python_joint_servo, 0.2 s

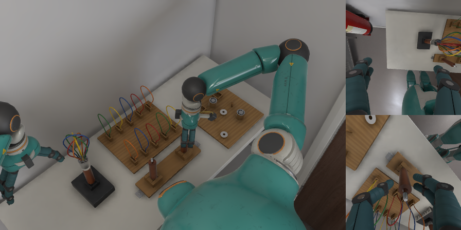R joints 78 86 -72 133 -90 74 111, 346 -254 122, 3 7 -100, -70 71 3, 42, tips 0 -30 145, 12 28 146, -12 29 147. L joints 113 71 -71 102 -67 102 -31, 430 209 352, 2 1 -100, 0 -100 -1, 126, tips 0 75 145, 12 -74 147, -12 -74 147. Torso joints 472. Base. Camera -105 275 1155, 42 -43 -80, -72 -70 0
right.servo_j([1.366, 1.499, -1.255, 2.313, -1.578, 1.285, 1.929])
right.gripper.move(0.042)
right.move_thumb(0.000, -0.030, 0.145)
right.move_index(0.012, 0.028, 0.146)
right.move_middle(-0.012, 0.029, 0.147)
left.servo_j([1.974, 1.245, -1.240, 1.788, -1.165, 1.781, -0.536])
left.gripper.move(0.126)
left.move_thumb(0.000, 0.075, 0.145)
left.move_index(0.012, -0.074, 0.147)
left.move_middle(-0.012, -0.074, 0.147)
torso.move(0.472)
base.move(0.000, 0.000, 0.000)

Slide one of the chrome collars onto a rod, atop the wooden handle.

right.servo_j([1.397, 1.516, -1.228, 2.318, -1.527, 1.315, 1.921])
right.move_index(0.012, 0.029, 0.146)
